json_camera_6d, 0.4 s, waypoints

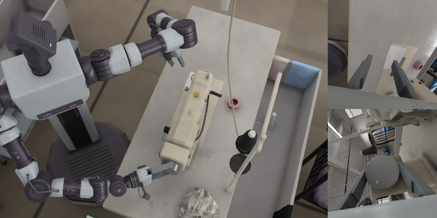R 25 247 1524, 94 -28 19, -5 44 90, 79. L 72 -225 1875, 39 53 75, 85 10 -51, 51. Camera 2419, 1 -44 -90
{"right": {"position": [0.025, 0.247, 1.524], "rotation": [0.335, 0.855, -0.397, -0.052, 0.437, 0.898], "gripper": 0.079}, "left": {"position": [0.072, -0.225, 1.875], "rotation": [0.348, -0.840, 0.417, 0.854, 0.100, -0.511], "gripper": 0.051}}

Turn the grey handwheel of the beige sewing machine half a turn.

{"right": {"position": [0.027, 0.245, 1.520], "rotation": [0.305, 0.756, -0.579, 0.261, 0.518, 0.815], "gripper": 0.070}, "left": {"position": [0.072, -0.226, 1.876], "rotation": [0.350, -0.838, 0.419, 0.854, 0.101, -0.511], "gripper": 0.051}}
